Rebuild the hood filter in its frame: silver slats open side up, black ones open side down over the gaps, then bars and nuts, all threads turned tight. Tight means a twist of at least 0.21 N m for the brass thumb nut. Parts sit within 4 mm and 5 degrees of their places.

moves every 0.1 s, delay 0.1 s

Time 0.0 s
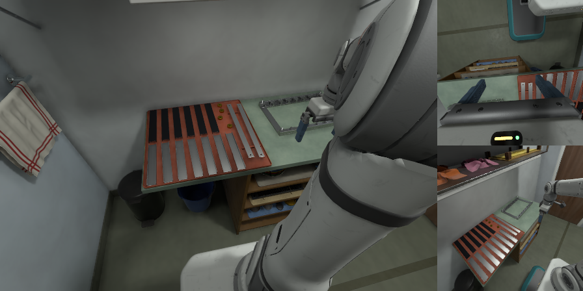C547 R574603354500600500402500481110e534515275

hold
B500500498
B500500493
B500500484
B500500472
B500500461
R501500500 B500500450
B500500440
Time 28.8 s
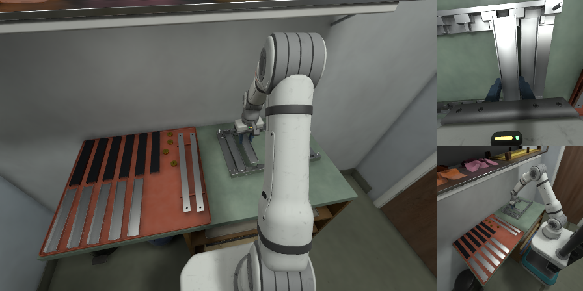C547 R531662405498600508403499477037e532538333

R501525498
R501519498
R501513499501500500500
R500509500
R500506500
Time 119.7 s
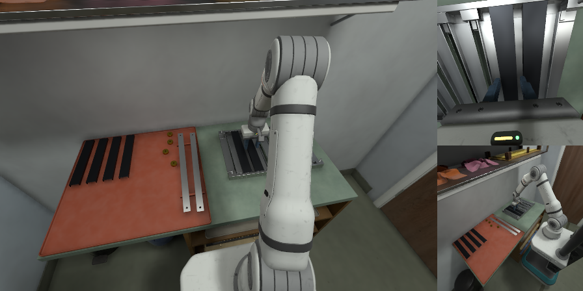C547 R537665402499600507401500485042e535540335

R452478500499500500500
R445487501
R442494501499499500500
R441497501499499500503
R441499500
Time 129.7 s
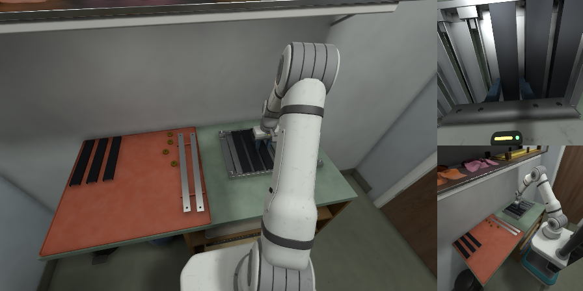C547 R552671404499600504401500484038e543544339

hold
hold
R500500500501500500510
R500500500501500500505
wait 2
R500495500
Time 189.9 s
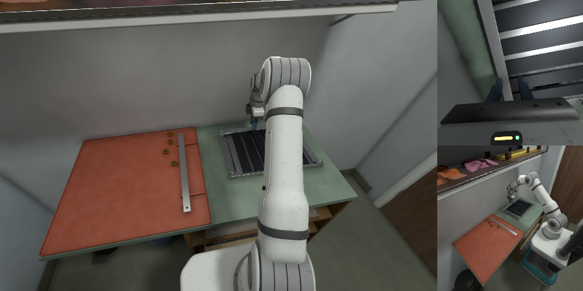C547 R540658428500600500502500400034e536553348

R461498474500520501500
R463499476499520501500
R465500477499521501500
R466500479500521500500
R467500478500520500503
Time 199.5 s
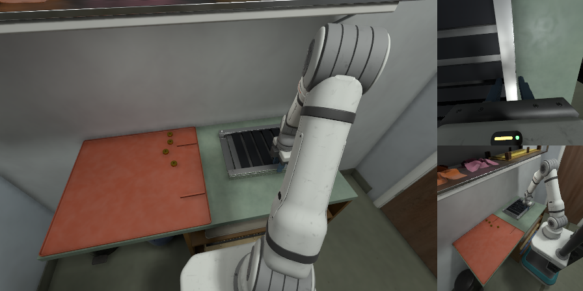C547 R563668374500600500515500401034e548533323

R500495500
R500487500
R491480503500501500500
R476478510500503500500
R461481517500506500500
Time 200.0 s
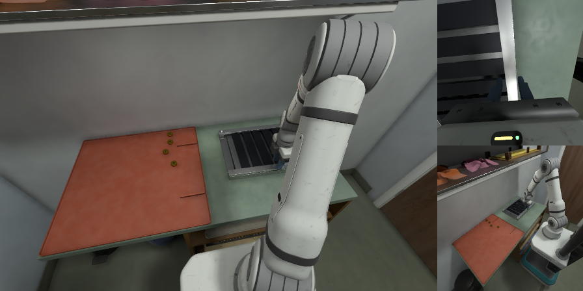C547 R561662375500600500514500401034e546531321

R451488522500510500500
R447493523500513500500
R446497524500515501500
R446499524500517501503
R446500524500518501500
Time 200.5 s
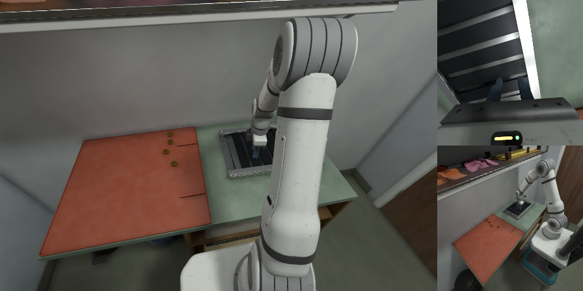C547 R536657386500600500494500400034e535530322

R445500524500519500500
R446500524500519500500
R446500523500520500500
R446500524501520501500
R446500524501520501500
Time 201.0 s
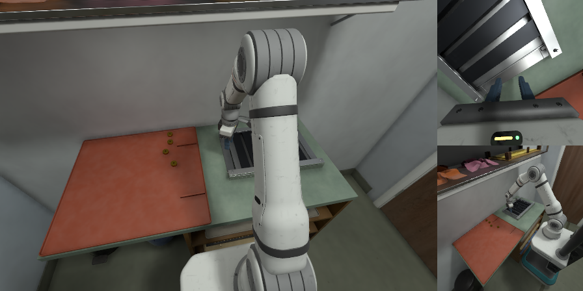C547 R509658398500600499462499408037e522536329

R447500524500520501500
R446500524500520500500
R446500524500520500500
R445500523501519500503
R446500524501519501500
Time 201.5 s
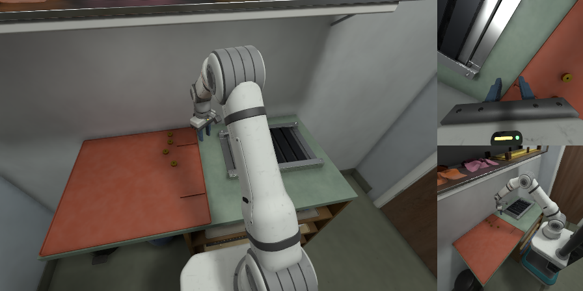C547 R482658410500600499433500426037e509545337

R446501524500518501500
R446502524500517501500
R447505523500515500500
R448507523501513500500
R455508520501510500500
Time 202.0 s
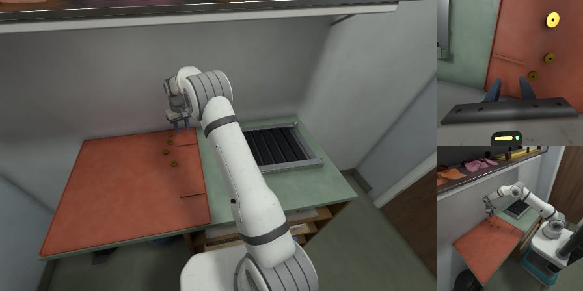C547 R454659422500600499414500449040e494561345

R465508515501507501500
R478505510500504501500
R487503506
R493502504
R496501502
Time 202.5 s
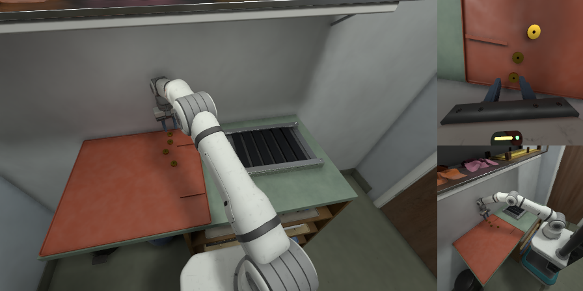C547 R441662428500600499410499457040e485579350

hold
hold
hold
R497504501
R495509502
R494517503
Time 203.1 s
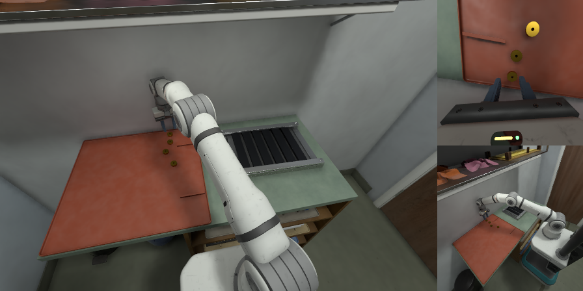C547 R439663429499600500410499456040e485580351

R495521503
R497520501
R498515500
R500511500
R500508500
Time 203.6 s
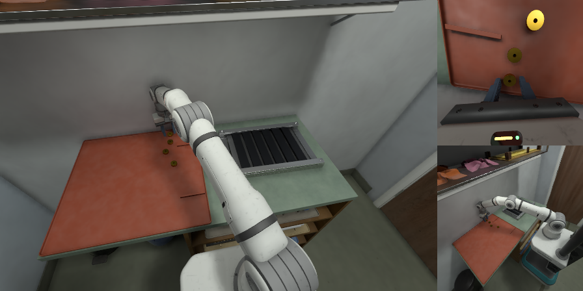C547 R437672429499600500410499457040e483586352

R500504500
hold
hold
R501500500500500500460
hold
hold
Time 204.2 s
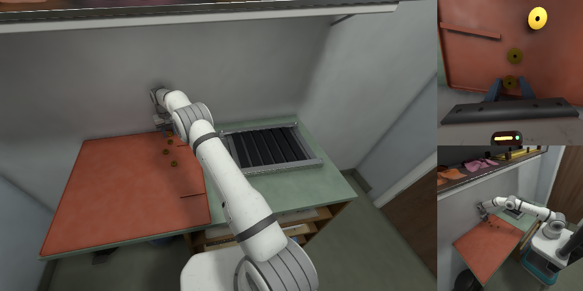C547 R438674429499600500410499457040e483588353

hold
hold
hold
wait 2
R500491500
R502481500
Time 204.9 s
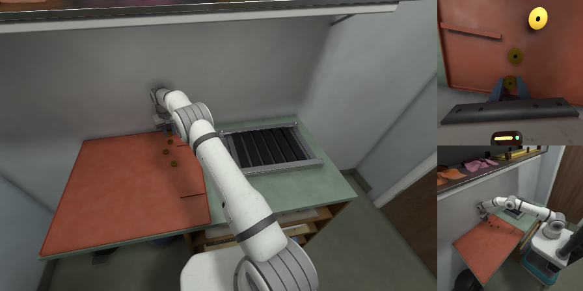C547 R438674429499600500410499457027e483588353

R511469501500497500500
R525465502500495500500
R541469504500491500500
R551478504500488500500
R557488504500485500500
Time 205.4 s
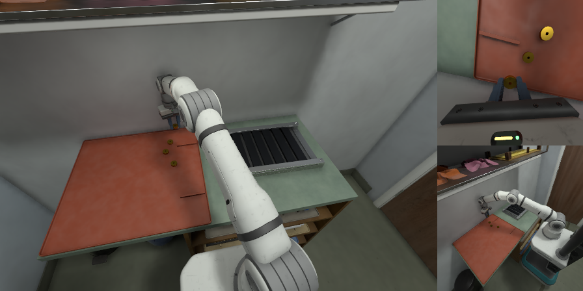C547 R449660431499600500414499448027e489576351

R559493505500484499500
R560497505500482499500
R559499505500481499500
R559500505500481500500
R558499505500481500500
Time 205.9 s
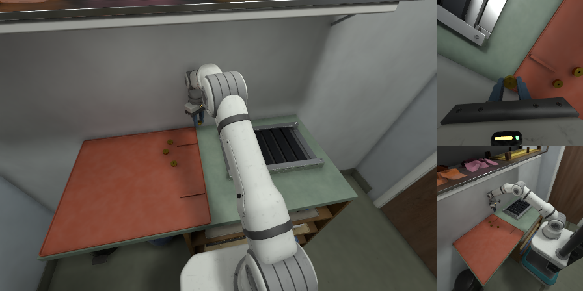C547 R479657433499600500434500425027e504564351

R557499505500480500500
R556499505500479499500
R556499505500479499500
R555500505500480499500
R554500505500480500500
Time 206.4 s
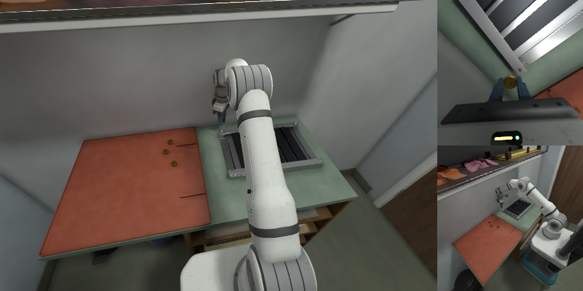C547 R507657436499600500464500407027e518560352

R553500505500480500500
R554499505500480500500
R555500504500480499500
R555500504500480499500
R556499505500480500500
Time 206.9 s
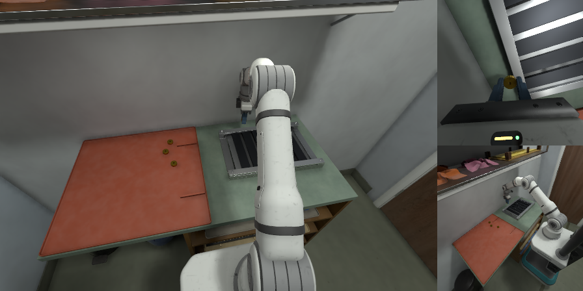C547 R534657438499600500498500400027e532561353

R557499506500480500500
R558499505500480500500
R558500505500480499500
R559500505500481500500
R559501505500482500500
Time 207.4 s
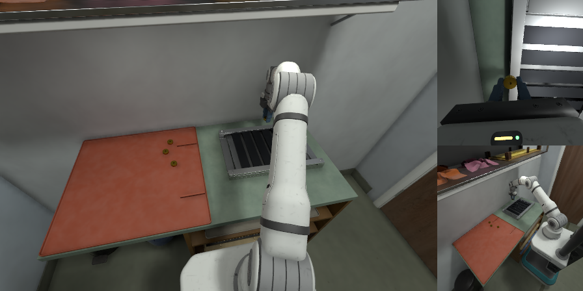C547 R563657441500600500532500405027e546566355

R559501505501483500500
R558502505501485499500
R556503505500487499500
R545504504500491500500
R532503503500494500500
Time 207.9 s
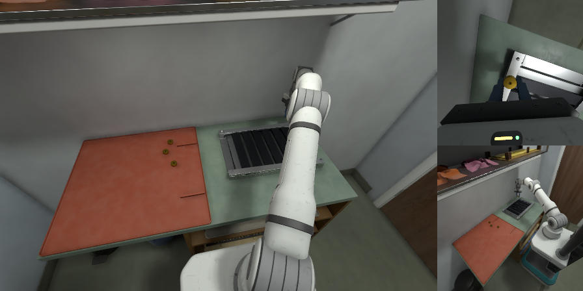C547 R592658444500600500556500417027e561579357

R519501502
R512500501
R507501501
R504500500500497500500
R501500500500484500500
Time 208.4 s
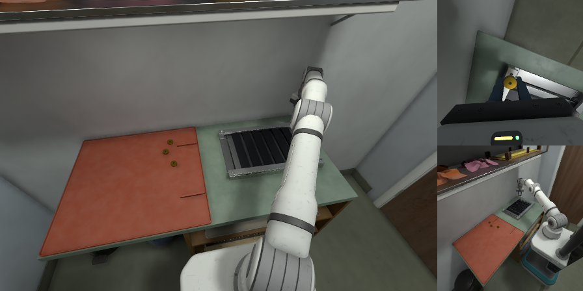C547 R600659445500600500559500419027e567588359

R500499500500472500500
R500499500500473500500
R500500500500482500500
R500500500500492500500
hold
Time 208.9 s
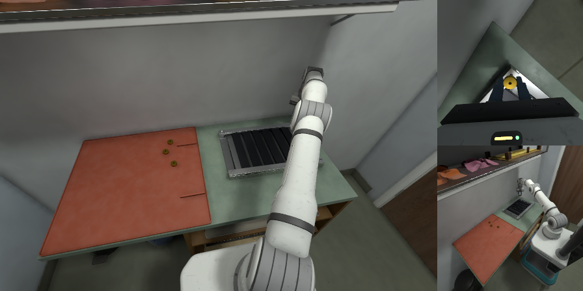C547 R601659445500600500583500444027e567589359

hold
hold
R501503499
R502506499
R502509499
R501509500
